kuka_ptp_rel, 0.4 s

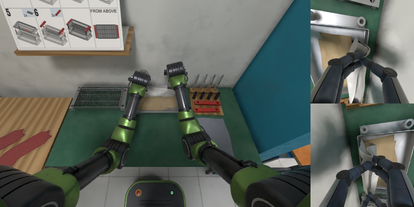R joints -14 29 88 -12 -68 -167, 713 -97 923, 18 0 -98, -98 1 -18, 0, tips 0 13 137, 12 22 145, -12 17 144. L joints -17 24 90 -16 -60 -162, 707 67 900, 27 -1 -96, 96 0 27, 0, tips 0 5 141, 12 -7 144, -12 -6 145. Torso joints 578. Base. Head 0 55. Camera 107 0 1573, 57 0 -82, 0 -100 0

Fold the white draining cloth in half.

R: PTP_REL {A1 -0.45, A2 -3.36, A3 2.49, A4 -0.43, A5 0.75, A6 0.62}
L: PTP_REL {A1 -0.58, A2 -3.23, A3 2.36, A4 -0.67, A5 0.66, A6 0.88}
